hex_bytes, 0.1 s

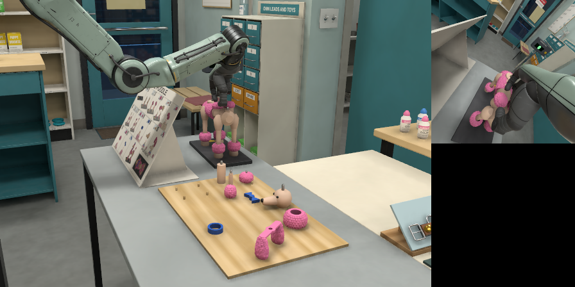R 11 352 1480, 0 100 0, -24 0 97, 31, tips 22 21 129, 22 90 130, 8 53 82, -13 50 73. Camera 1327, 0 32 95, 100 0 0

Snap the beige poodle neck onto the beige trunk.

800800778800800800BD58008008008008008008007F981B8007F4816
